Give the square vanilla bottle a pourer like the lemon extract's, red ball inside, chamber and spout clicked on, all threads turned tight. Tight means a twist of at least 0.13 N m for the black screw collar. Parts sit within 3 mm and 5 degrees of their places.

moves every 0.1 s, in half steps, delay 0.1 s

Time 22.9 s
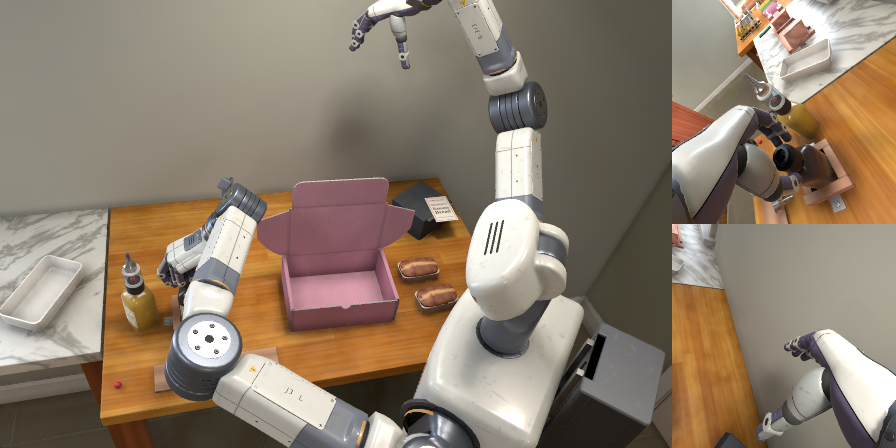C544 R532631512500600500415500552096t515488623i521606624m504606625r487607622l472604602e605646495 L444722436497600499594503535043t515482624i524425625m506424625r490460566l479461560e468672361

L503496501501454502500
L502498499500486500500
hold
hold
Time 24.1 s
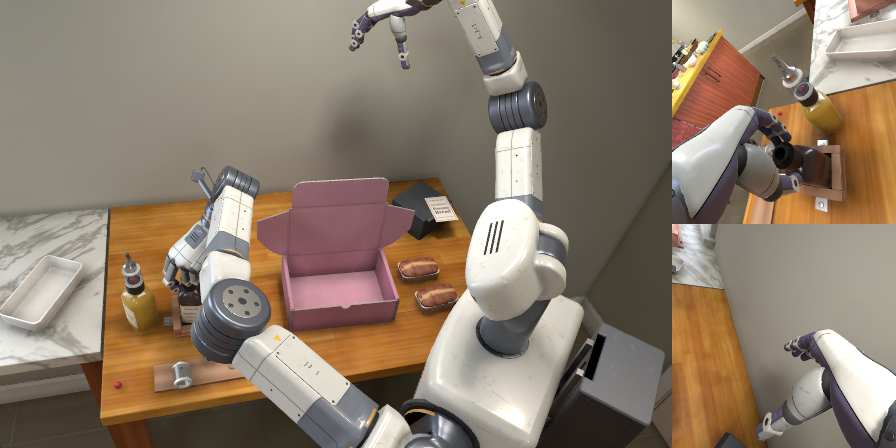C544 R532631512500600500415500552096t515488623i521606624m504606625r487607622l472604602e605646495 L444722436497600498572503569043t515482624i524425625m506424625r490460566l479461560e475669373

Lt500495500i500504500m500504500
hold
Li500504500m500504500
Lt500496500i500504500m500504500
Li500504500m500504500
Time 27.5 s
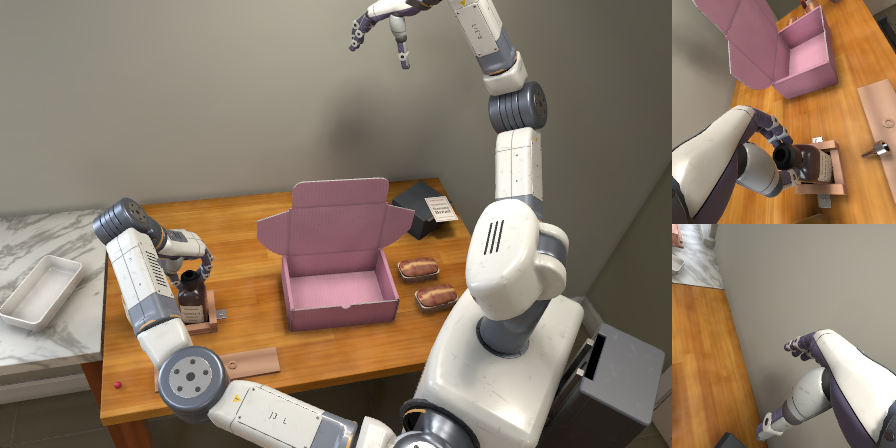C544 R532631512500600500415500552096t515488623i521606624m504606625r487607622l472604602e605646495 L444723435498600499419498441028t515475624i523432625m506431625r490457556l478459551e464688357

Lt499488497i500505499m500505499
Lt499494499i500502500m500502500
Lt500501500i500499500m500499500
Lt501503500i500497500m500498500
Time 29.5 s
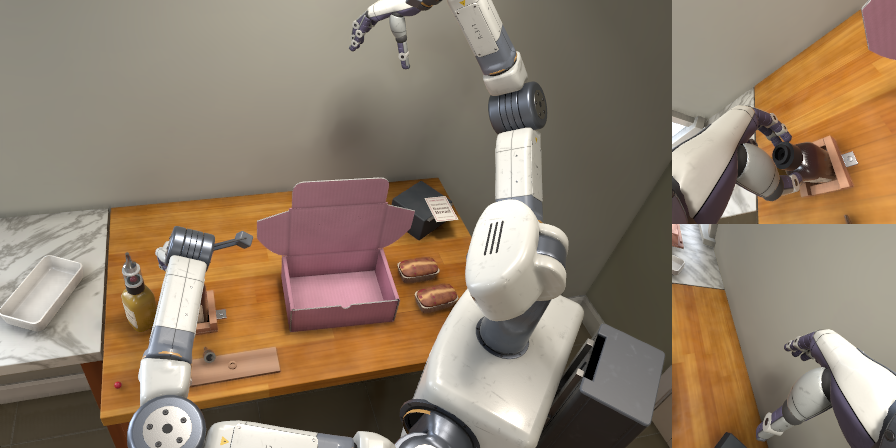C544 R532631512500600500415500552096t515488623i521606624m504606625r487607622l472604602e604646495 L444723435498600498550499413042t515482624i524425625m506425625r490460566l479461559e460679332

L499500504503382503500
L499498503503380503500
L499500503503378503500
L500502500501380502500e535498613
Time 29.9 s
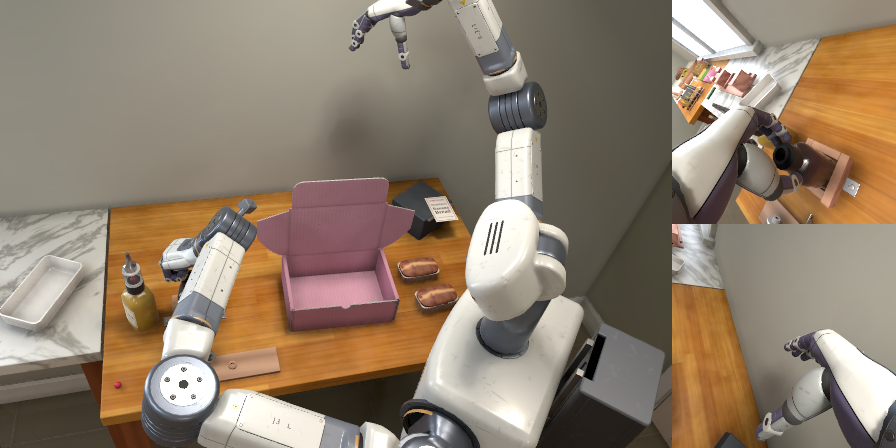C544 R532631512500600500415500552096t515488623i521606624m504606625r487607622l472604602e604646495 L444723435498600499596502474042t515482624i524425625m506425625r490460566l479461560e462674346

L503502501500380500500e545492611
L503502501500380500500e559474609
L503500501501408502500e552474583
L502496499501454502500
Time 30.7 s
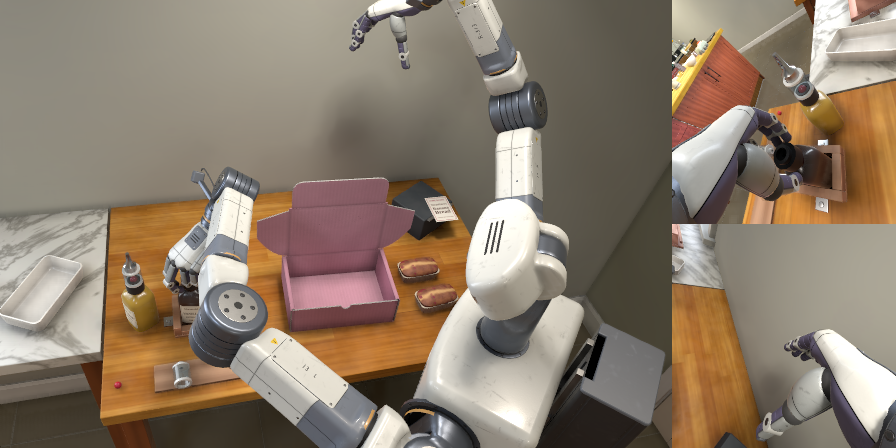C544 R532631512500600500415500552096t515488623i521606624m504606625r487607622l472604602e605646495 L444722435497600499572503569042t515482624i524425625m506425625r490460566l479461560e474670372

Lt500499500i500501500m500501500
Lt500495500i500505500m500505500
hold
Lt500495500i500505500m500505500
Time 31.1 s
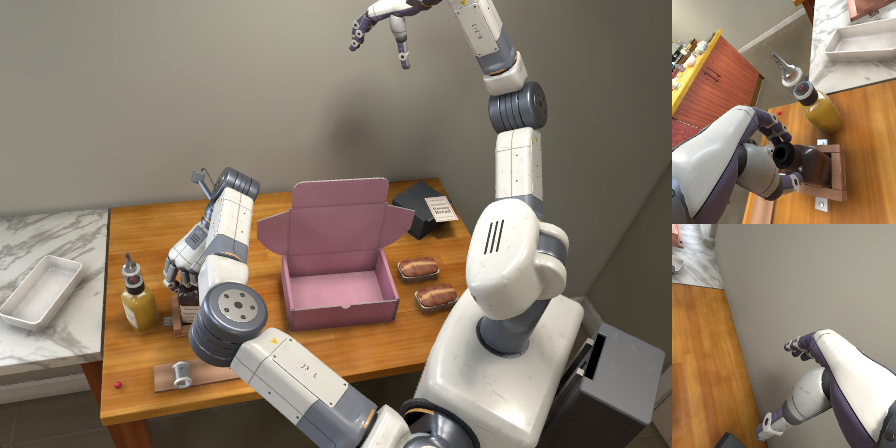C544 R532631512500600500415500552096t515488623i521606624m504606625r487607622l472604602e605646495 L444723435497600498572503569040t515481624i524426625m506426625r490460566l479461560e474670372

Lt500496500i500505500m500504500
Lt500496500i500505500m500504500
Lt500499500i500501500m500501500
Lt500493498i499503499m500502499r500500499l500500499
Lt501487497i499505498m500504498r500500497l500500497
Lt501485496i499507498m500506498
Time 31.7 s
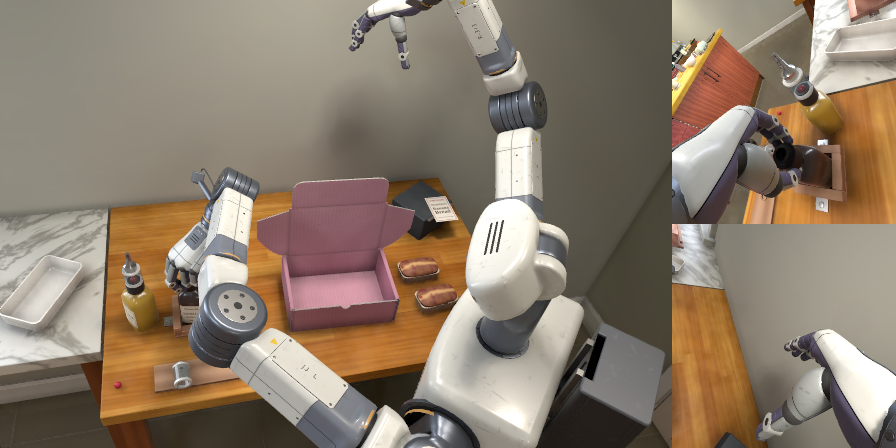C544 R532631512500600500415500552096t515488623i521606624m504606625r487607622l472604602e605646495 L444723435497600498572503569030t515476624i524431625m506431625r490460566l479461559e474670372

Li499508498m500507498r500500497l501500497
L498500501500528500500r500500497l501499498
L498500501497572499500r500500497l501499498e474478443
L498500501497606497500r500500497l500500498
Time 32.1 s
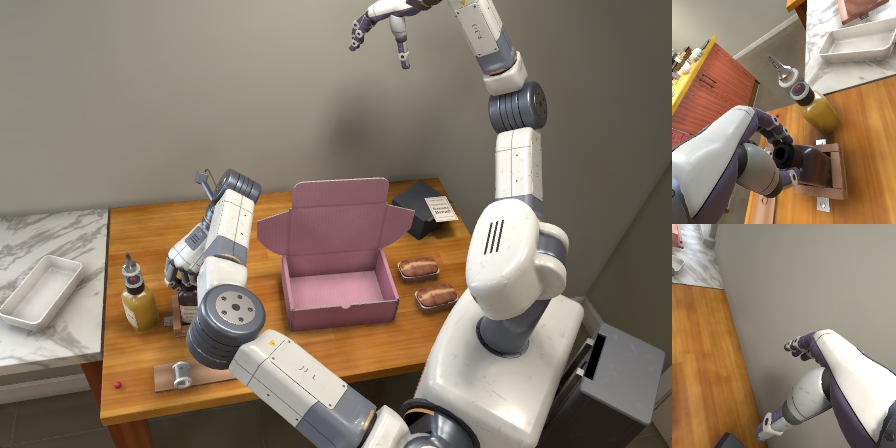C544 R532631512500600500415500552096t515488623i521606624m504606625r487607622l472604602e605646495 L444723435497600498580503560029t515475624i524431625m506431625r490460562l479460555e473670371

L498500501497616497500e463478399
L498500501499616496500r500500497l500500498
L499500503499618498500
L501500502499618498500e472516402
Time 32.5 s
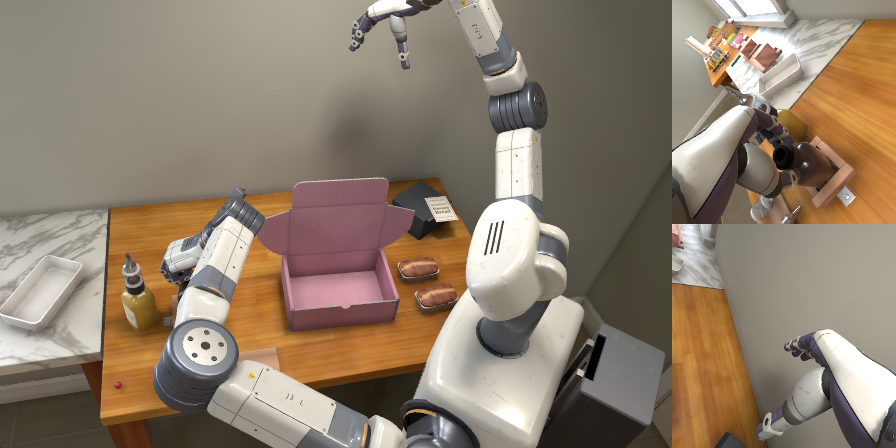C544 R532631512500600500415500552096t515488623i521606624m504606625r487607622l472604602e604646495 L444723435498600498599502484029t515476624i524431625m506432625r491460559l479460553e466666352

L501500502497616499500r499499499l500499499
L501500502497610497500
L499500503499602496500
L498500501499598498500r500499499l500499499
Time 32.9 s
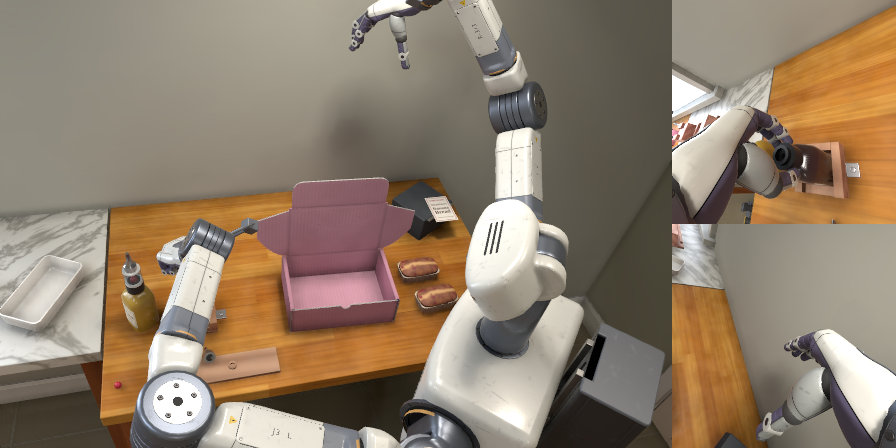C544 R532631512500600500415500552096t515488623i521606624m504606625r487607622l472604602e604646495 L444723436498600497559499420029t515476624i524432625m506432625r490459557l479459552e461671335

L500500500499596498500
L501500502497594499500
L501500502497600499500t501485497r500498499e496572542
L501500502497606499500
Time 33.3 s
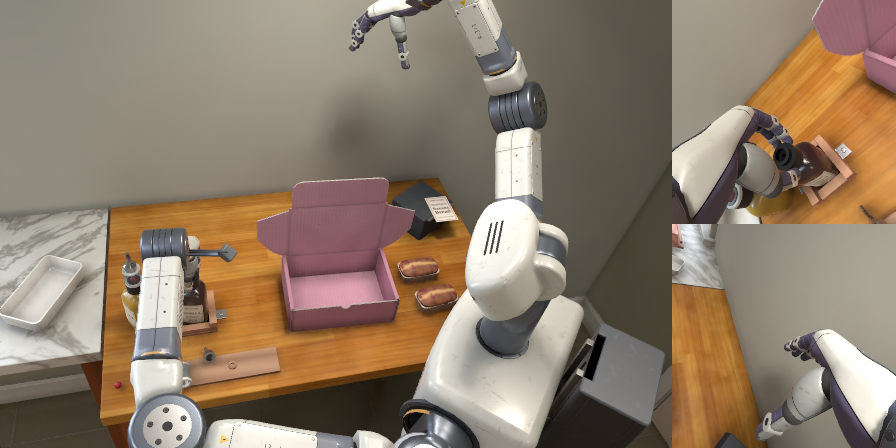C544 R532631512500600500415500552096t515488623i521606624m504606625r487607622l472604602e605646495 L444723436498600498498498400029t516476624i524432625m506433625r490458556l478458551e459681332

L501502502497614497500
L503500501496618499500
L504500501497598499500
L504500501497558499500
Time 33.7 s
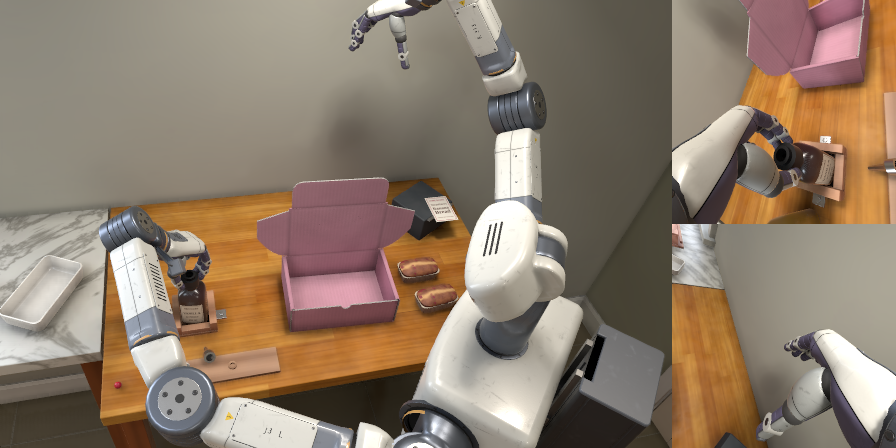C544 R532631512500600500415500552096t515488623i521606624m504606625r487607622l472604602e604646495 L444723436497600499430497429029t516476625i524432625m506433625r490457556l478458551e461689349

hold
hold
hold
hold
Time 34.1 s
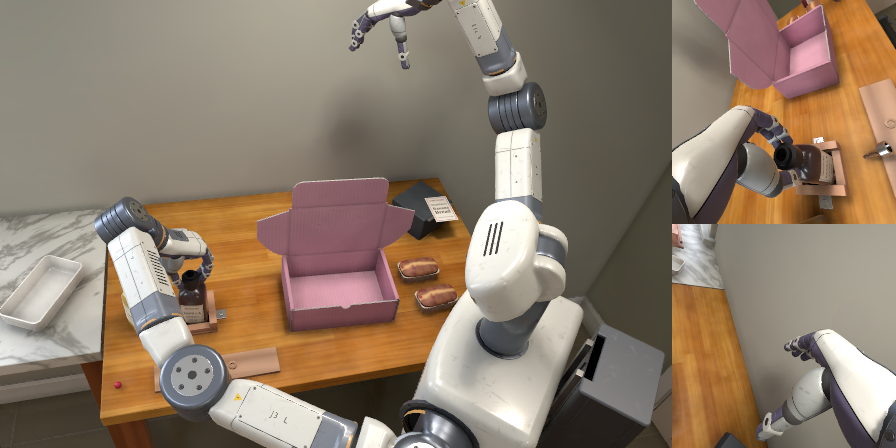C544 R532631512500600500415500552096t515488623i521606624m504606625r487607622l472604602e604646495 L444723436498600499419497441029t516476625i524432625m506433625r490457556l478458551e464689358

hold
Lt499492498i500503499m500503499
Lt500499500i500501500m500501500
Lt500502500i500498500m500498500
Lt500504500i500496500m500496500
Lt500505500i500493500m500493500r500501502l500501501
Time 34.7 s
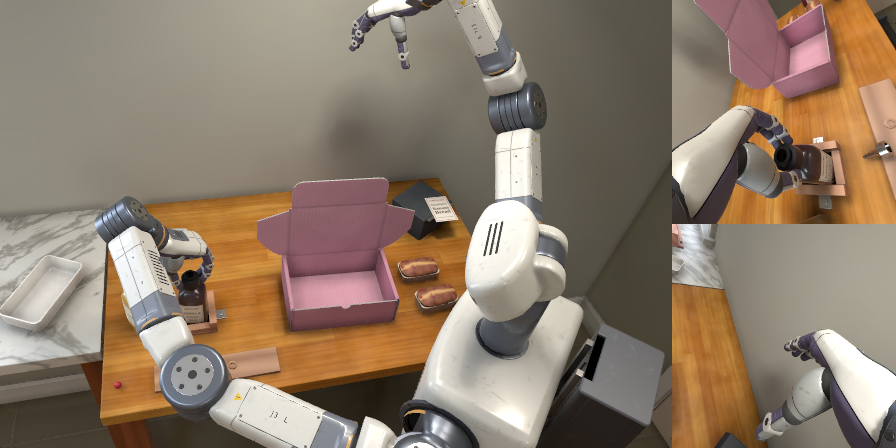C544 R532631512500600500415500552096t515488623i521606624m504606625r487607622l472604602e604646495 L444723436498600498419497441032t516479625i524431625m506432625r490457556l478458551e464689358

Lt499504499i500495500m500494500r500502504l501502503
Lr500503505l501502506
Lt499500500r500501506l501502504
L498500501500480500500l500500502
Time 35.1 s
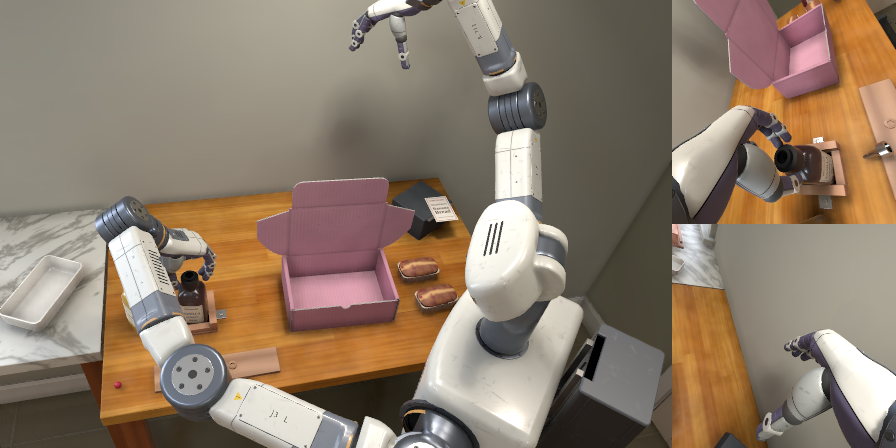C544 R532631512500600500415500552096t515488623i521606624m504606625r487607622l472604602e604646495 L444723436498600498419497441043t516483624i524425625m506425625r490460560l479460555e464689358

L498500501501438502500r500500504l500500502
L497500497503402503500t500499500r500500502l500500502e469504386
L498500494505390502500r500500502
L501500496505390502500l500500502
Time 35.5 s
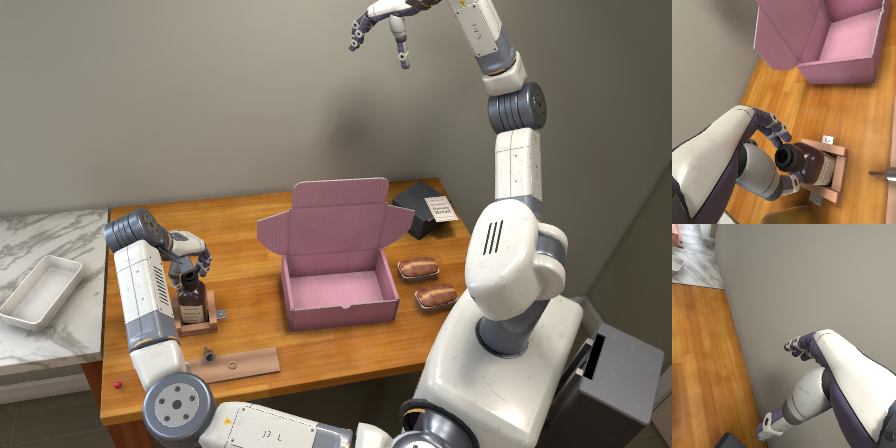C544 R532631512500600500415500552096t515488623i521606624m504606625r487607622l472604602e604646495 L443723436497600497454496411042t515482624i524425625m506425625r490459565l479461558e461690346

L503500501504396501500
L501498502504398501500e500456458
L500500500504400501500
L501500497503400503500e504466505
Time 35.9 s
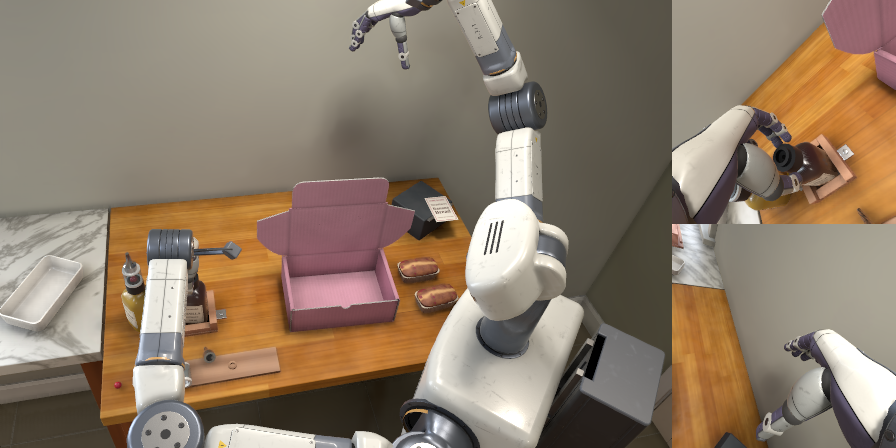C544 R532631512500600500415500552096t515488623i521606624m504606625r487607622l472604602e605646495 L444723436498600498523498403042t515482624i524425625m506425625r490459566l478461559e459684332

L502500499503398501500
L501500502503390501500
L501500502503384501500
L501500502501378504500e521478596
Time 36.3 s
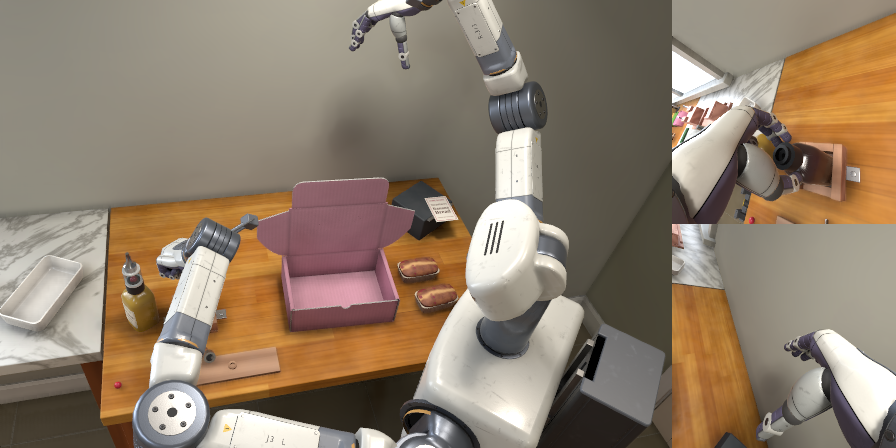C544 R532631512500600500415500552096t515488623i521606624m504606625r487607622l472604602e604646495 L444723435498600498581501442042t515482624i524425625m506425625r490459566l478461559e460678336

L501498502501378504500
L501500502501380504500e534492611
L503502501503380501500e544486608
L503502501500380500500e559470613
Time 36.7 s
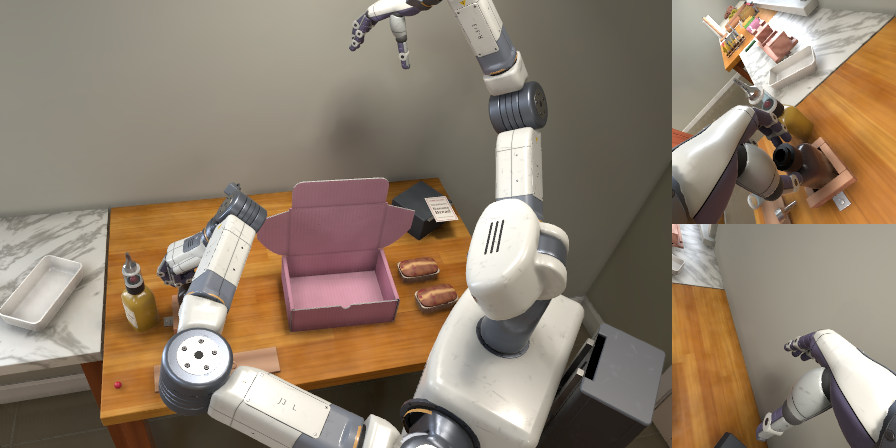C544 R532631512500600500415500552096t515488623i521606624m504606625r487607622l472604602e605646495 L444723435497600499598503520042t515482624i524425625m506425625r490459566l478461559e465676355

L503500501500400500500e558466592
L503496501501442502500
hold
hold
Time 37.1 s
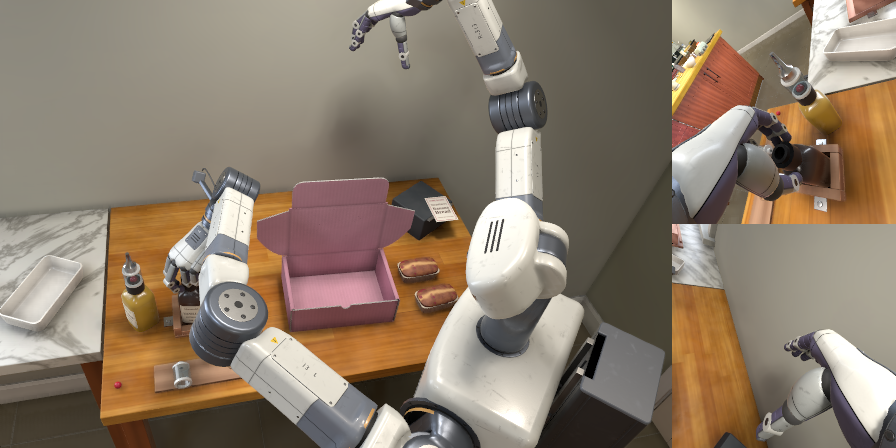C544 R532631512500600500415500552096t515488623i521606624m504606625r487607622l472604602e605646495 L444723436497600498573503569042t515482624i524425625m506425625r490459566l478461559e474670372

hold
hold
hold
Lt500495500i500504500m500504500
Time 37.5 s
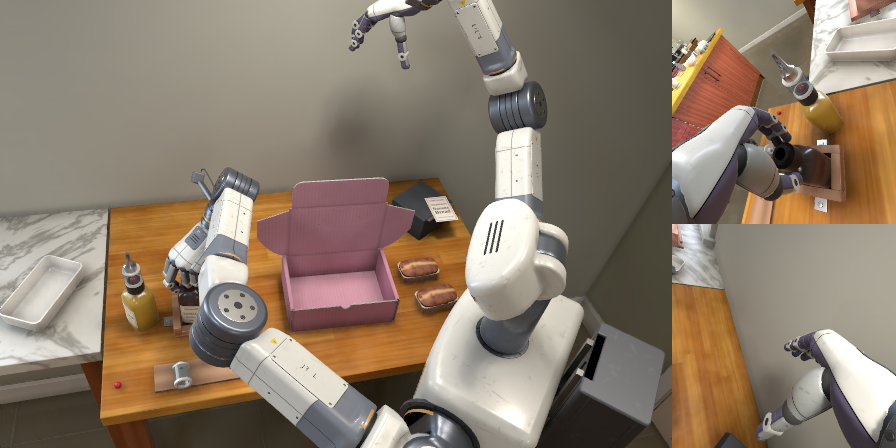C544 R532631512500600500415500552096t515488623i521606624m504606625r487607622l472604602e605646495 L444723436497600498572503569042t515482624i524425625m506425625r490459566l478461559e474671372

hold
Lt500495500i500504500m500504500
Lt500496500i500504500m500504500
Lt500496500i500504500m500504500
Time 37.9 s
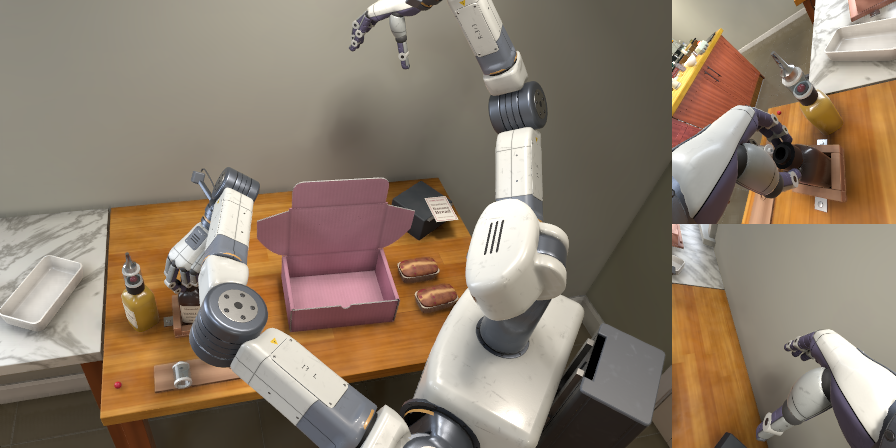C544 R532631512500600500415500552096t515488623i521606624m504606625r487607622l472604602e605646495 L444723436497600498572503569032t515477624i524429625m506429625r490459566l478461559e474671372

Lt500501500i500501500m500499500
Lt500492498i499502499m500503499l501500499
Lt501483495i499506498m500507497r500500497l501500497
Lt502476492i499511497m499511496
Lt502478493r500500497
L500500500500518500500t501481495i499510498r500500497l501500498
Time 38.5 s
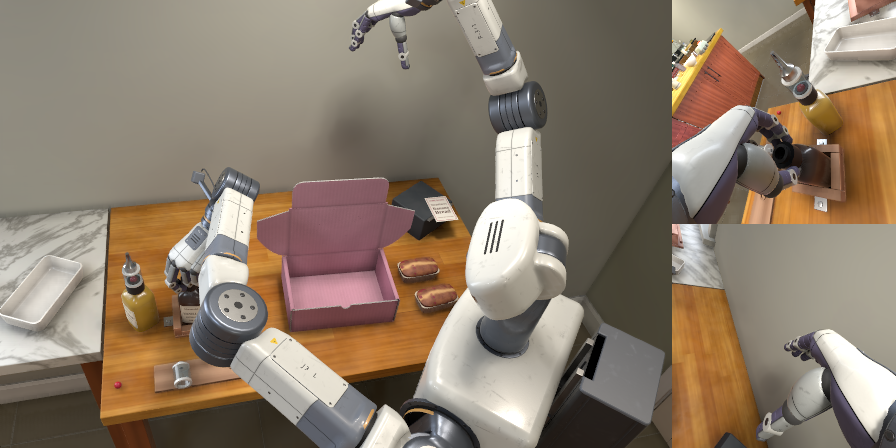C544 R532631512500600500415500552096t515488623i521606624m504606625r487607622l472604602e605646495 L444723436497600498572503569028t516474624i524430625m506430625r490459563l479461557e474671372

L500500500497558499500t500486497i499508499m500508498l501500498
L499500498497590497500r500500497l500500498e467474423
L499500498497606497500r500500497l500500498
L500502500499606496500t501485496i499507498l500500498
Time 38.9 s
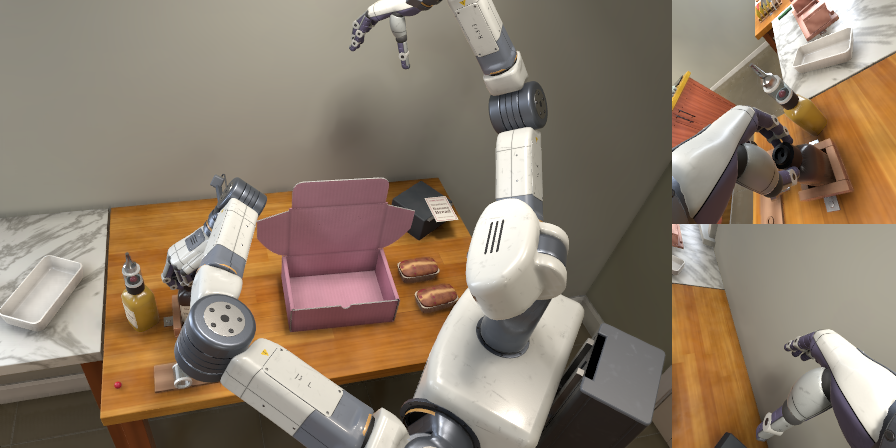C544 R532631512500600500415500552096t515488623i521606624m504606625r487607622l472604602e605646495 L444723436498600498594503533029t515475624i524431625m506430625r490460560l479461554e470668364

L500502500499608498500t502482495i499507498m500508497r500499497l500499498e468496401
L500502500499608498500t502479494i499509498m500510497
L500500500497608499500t503477493i499510498l500499499
L500502500497606497500t502477493r499499499l500499499
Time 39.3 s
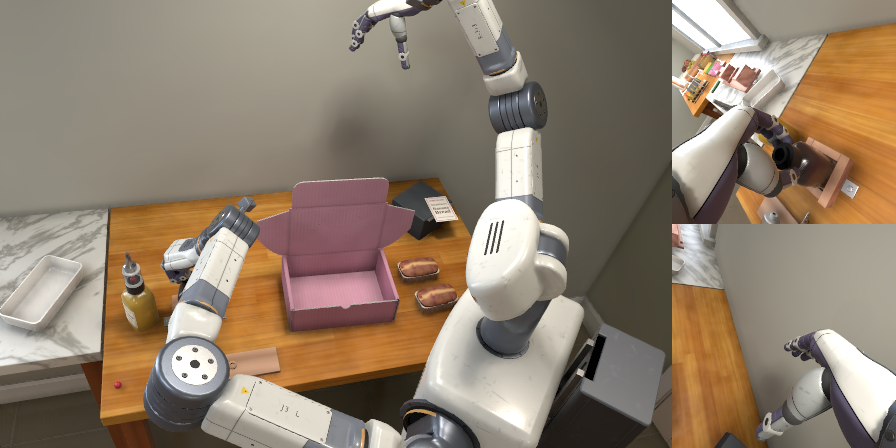C544 R532631512500600500415500552096t515488623i521606624m504606625r487607622l472604602e605646495 L444723435497600498592502461028t515475624i524432625m506431625r491459557l479460552e464667345

L500502500497604497500m500511496e484532436
L500502500499602496500t502483495i499506498m500508497r499499499l500499499
L500502500499598498500t502481494i499508498m500509497r500499499
L500502500499594498500t502478494i498509498m499510497
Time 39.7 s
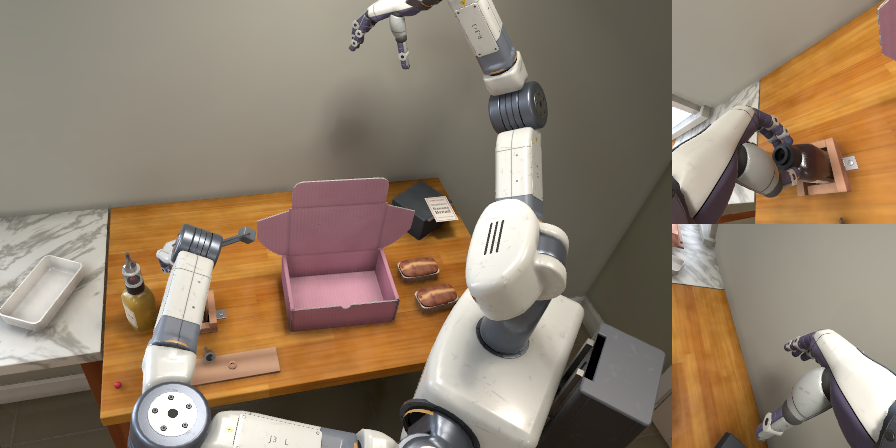C544 R532631512500600500415500552096t515488623i521606624m504606625r487607622l472604602e605646495 L444723435498600498544499410028t515475624i524432625m507431625r490458556l478458551e461673332

L498502501497594499500t502477493
L499502503497596499500r500499500e496558537
L501502502497590499500
L501502502497580499500
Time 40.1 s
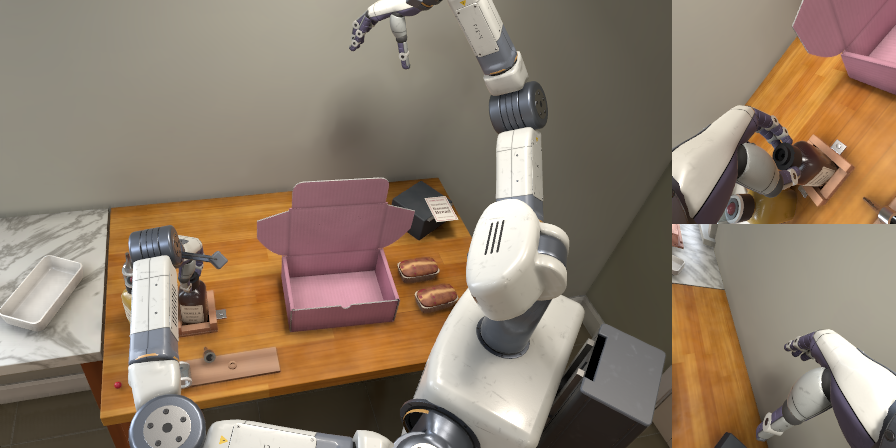C544 R532631512500600500415500552096t515488623i521606624m504606625r487607622l472604602e605646495 L444723435498600498481498402028t516475624i523431625m506432625r490457556l478458551e459684334

L501502502497568499500
L501502502498556501500
L502502499498546501500t497477493i500510497
L502502499496538501500
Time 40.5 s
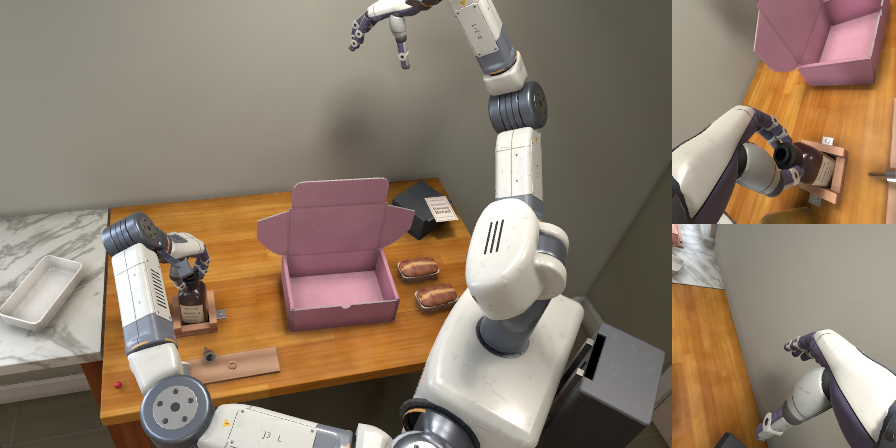C544 R532631512500600500415500552096t515488623i521606624m504606625r487607622l472604602e605646495 L444723436498600499442498419028t519475624i523431625m505433624r490457556l478458551e460688344

L502502499496532501500
L503500501496530501500t495477492m501507497
L503500501498526501500
L503500501498520501500
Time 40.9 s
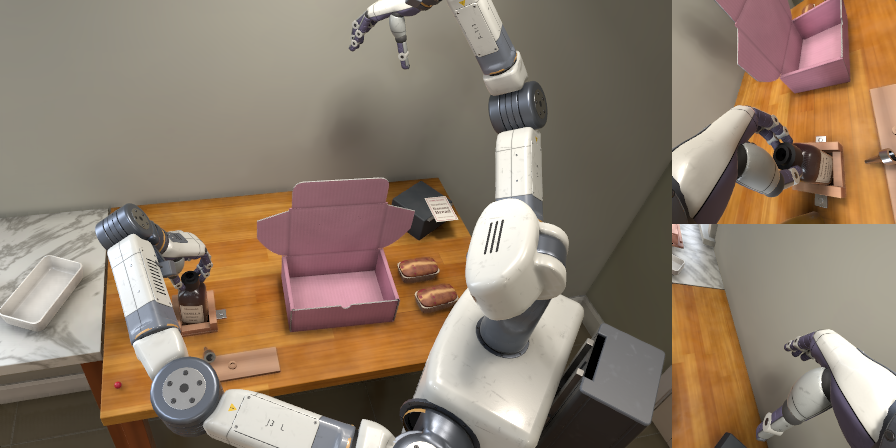C544 R532631512500600500415500552096t515488623i521606624m504606625r487607622l472604602e605646495 L444723435498600499426498433027t519475624i524431625m505433624r490457556l478458551e462688352

L503500501498514501500
L504500501498512501500t493477493m501507498
L504500501498512501500e507490513
L504500501498512501500
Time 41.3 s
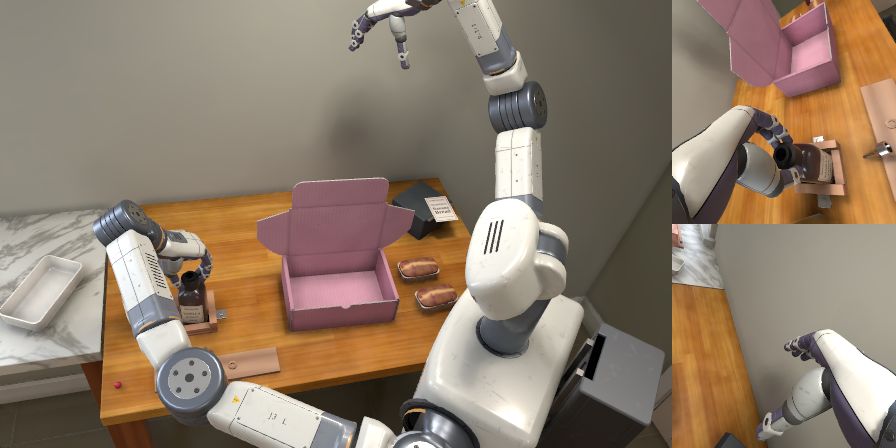C544 R532631512500600500415500552096t515488623i521606624m504606625r487607622l472604602e605646495 L444724435498600499420498440027t519475624i524431625m505433624r490457556l478458551e463688356

L500500500500496500500
Lt491477493
hold
L503500501
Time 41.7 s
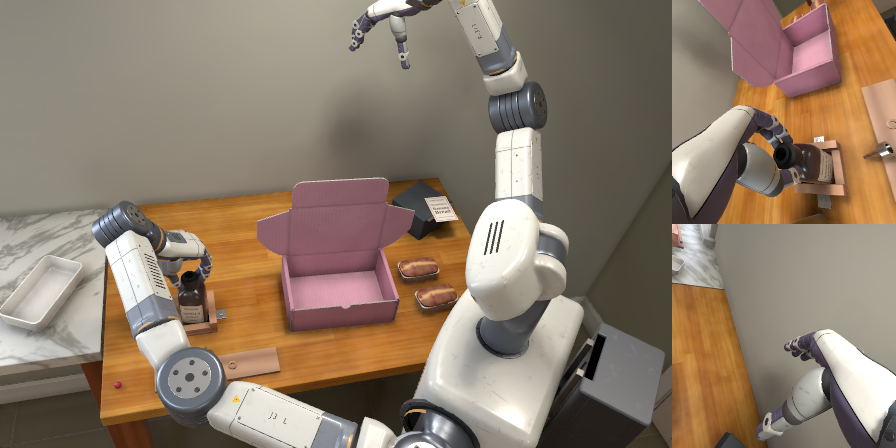C544 R532631512500600500415500552096t515488623i521606624m504606625r487607622l472604602e605646495 L444723435499600500421499439027t518474624i524431625m506433624r490457556l478458551e463688355

Lt491478492
Lt495488497i499505499m500504499
Lt500499500i500499500m500500501
Lt500502500i500498500m500498500
Lt499504500i500496500m500495500
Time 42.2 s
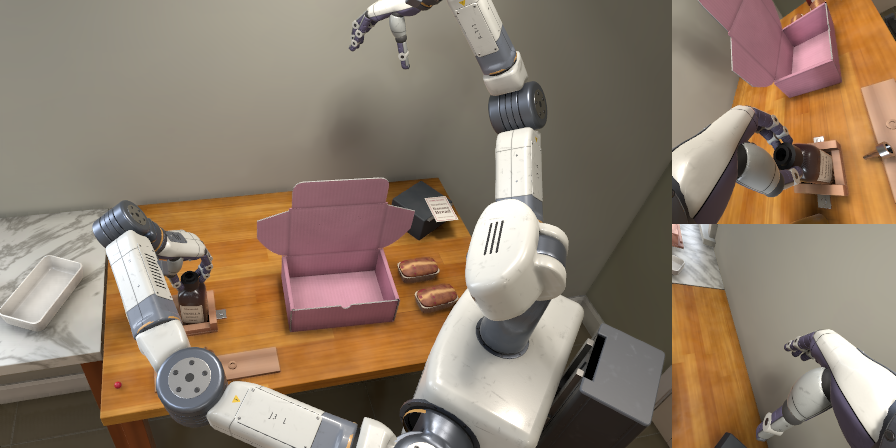C544 R532631512500600500415500552096t515488623i521606624m504606625r487607622l472604602e605646495 L444723435499600500421499439030t519476625i524430625m505432625r490457556l478458551e463687355

Lt498506499i500493500m500493499r500501502l500501501
Lt496506499i500496500m501494500r500500504l501503503
Lt497504500r500501505l501502505
Lt498501501i500500501r500503505
